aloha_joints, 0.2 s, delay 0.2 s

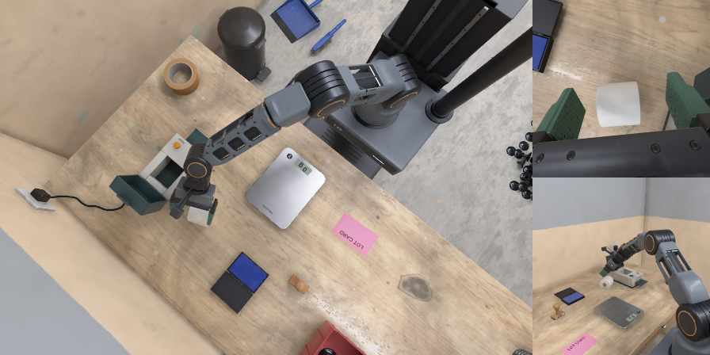R joints 25 47 71 48 40 95, 691 -199 999, 63 23 -74, 43 -90 8, 94. Torso joints 520. Camera 605 3 1967, -13 -11 -99, -65 76 0
[0.440, 0.826, 1.246, 0.838, 0.691, 1.663, 1.00, 0.520]

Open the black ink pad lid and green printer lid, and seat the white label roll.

[0.442, 0.857, 1.248, 0.870, 0.696, 1.725, 1.00, 0.520]
